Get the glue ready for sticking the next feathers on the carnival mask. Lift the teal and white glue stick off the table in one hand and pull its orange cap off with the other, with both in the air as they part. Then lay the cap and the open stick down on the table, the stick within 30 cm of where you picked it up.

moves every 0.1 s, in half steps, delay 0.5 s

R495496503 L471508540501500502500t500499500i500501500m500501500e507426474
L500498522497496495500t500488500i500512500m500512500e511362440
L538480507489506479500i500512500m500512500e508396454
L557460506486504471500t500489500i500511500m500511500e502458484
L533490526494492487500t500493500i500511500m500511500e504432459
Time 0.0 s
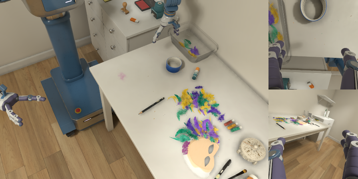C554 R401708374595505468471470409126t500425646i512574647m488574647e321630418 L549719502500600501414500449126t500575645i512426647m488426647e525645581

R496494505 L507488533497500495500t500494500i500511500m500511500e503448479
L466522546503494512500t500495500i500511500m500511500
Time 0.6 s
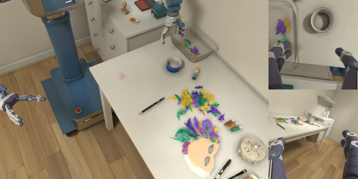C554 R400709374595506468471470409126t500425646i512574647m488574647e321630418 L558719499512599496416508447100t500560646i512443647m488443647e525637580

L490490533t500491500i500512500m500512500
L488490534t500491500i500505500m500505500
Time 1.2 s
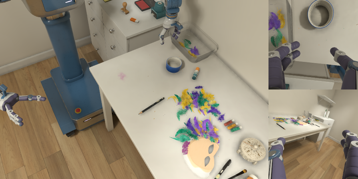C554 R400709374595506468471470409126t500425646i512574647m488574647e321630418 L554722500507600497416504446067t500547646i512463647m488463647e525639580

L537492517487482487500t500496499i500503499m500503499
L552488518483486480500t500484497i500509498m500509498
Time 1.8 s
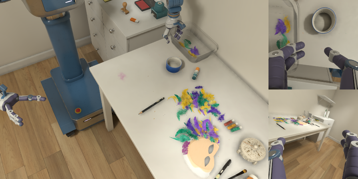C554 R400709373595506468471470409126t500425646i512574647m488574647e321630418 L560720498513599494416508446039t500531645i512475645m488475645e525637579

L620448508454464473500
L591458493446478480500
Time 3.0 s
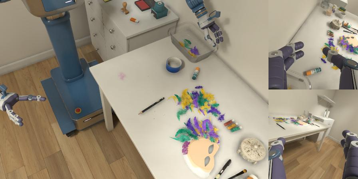C554 R400709373595506468471470409126t500425646i512574647m488574647e321630418 L609701471549556434431479431043t500530645i512471646m488471646e528624563

L462572527540560477500
L470556527530548483500
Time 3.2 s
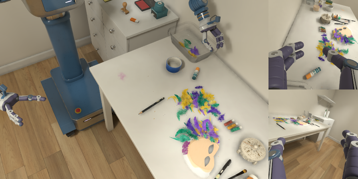C554 R400709374595506468471470409126t500425646i512574647m488574647e321630418 L606706466537559428413494451043t500530645i512471646m488471646e529623553

L477538524521534489500
L485518517513518494500
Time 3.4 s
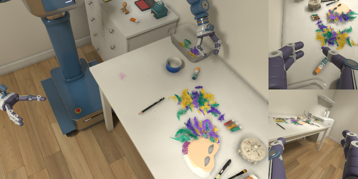C554 R400709374595506468471470409126t500425646i512574647m488574647e321630418 L602717466525568431403516481043t500530645i512471646m488471646e530625545

hold
hold
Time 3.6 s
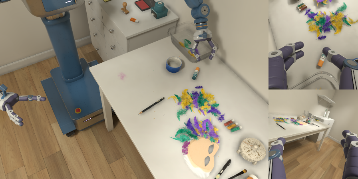C554 R400709374595506468471470409126t500425646i512574647m488574647e321630418 L598726467516576437404528509043t500530645i512471646m488471646e530628539

hold
hold
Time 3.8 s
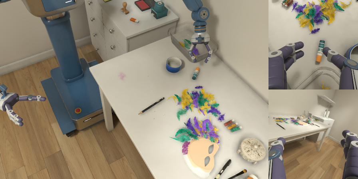C554 R400709374595506468471470409126t500425646i512574647m488574647e321630418 L595732469510581442409531527043t500530645i512471646m488471646e530631535

hold
L498492511
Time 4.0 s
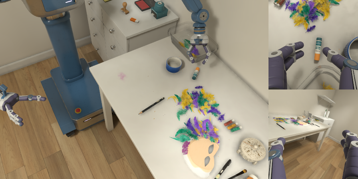C554 R400709374595506468471470409126t500425646i512574647m488574647e321630418 L594734470509583445411531533043t500530645i512471646m488471646e530632533

L498492511
hold
hold
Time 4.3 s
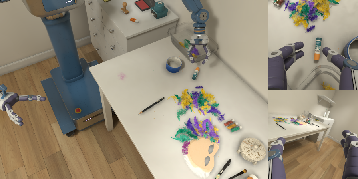C554 R400709374595506468471470409126t500425646i512574647m488574647e321630418 L594734470509583445411531532043t500530645i512471646m488471646e530632533

hold
hold
R492502503
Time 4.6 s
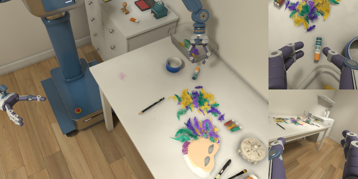C554 R400709374595506468471470409126t500425646i512574647m488574647e321630418 L594734470509583445411531532043t500530645i512471646m488471646e530632533

R492506503e546514480 Le496530464
R495512503e543520482 L498492508e497532469
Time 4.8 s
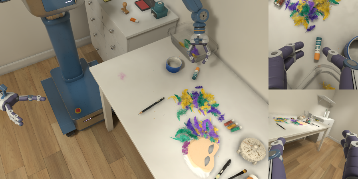C554 R400709374595506468471470409126t500425646i512574647m488574647e321630418 L594733470509583445411531532043t500530645i512471646m488471646e530632534

R495516503e541524483 Le496534472
R492520503e545526481 Le496532472
R492522503e545530481 Le496534472
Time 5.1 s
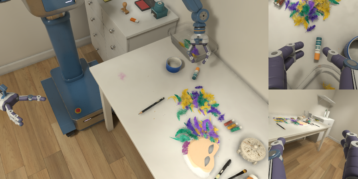C554 R400709374595506468471470409126t500425646i512574647m488574647e321630418 L594733470509583445411531532043t500530645i512471646m488471646e530632534

R494528502e545536481 L497494509e497536473
R495532503e545540481 Le496536476
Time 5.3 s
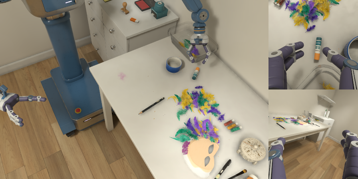C554 R400710374595506468471470409126t500425646i512574647m488574647e321631417 L594733470509583445411531532043t500530645i512471646m488471646e530632534

R495536503e545542481 Le496536476
R495536503e543544482 L498492511e495536474
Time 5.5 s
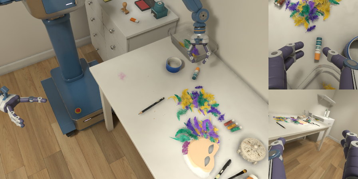C554 R400713374595506468471470409126t500425646i512574647m488574647e321633418 L594733470509583445411531532043t500530645i512471646m488471646e530633535

R494538502e543546482 Le495538474
R494542502e545550481 Le495538474
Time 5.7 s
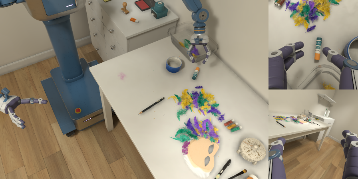C554 R400715374595506468471470409126t500425646i512574647m488574647e321636417 L594733470509583445411531532043t500530645i512471646m488471646e530634537

R494544502e545550481 L495494510e496538472
R495544503e545550481 Le496536472
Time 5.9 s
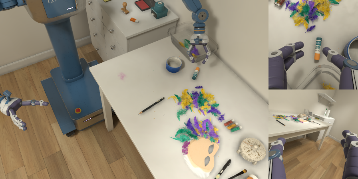C554 R400720374595506468471470409126t500425646i512574647m488574647e321640417 L594733470509583445411531532043t500530645i512471646m488471646e530635539

R495542503e543550482 Le495536470
R493542504e541550483 Le497536469
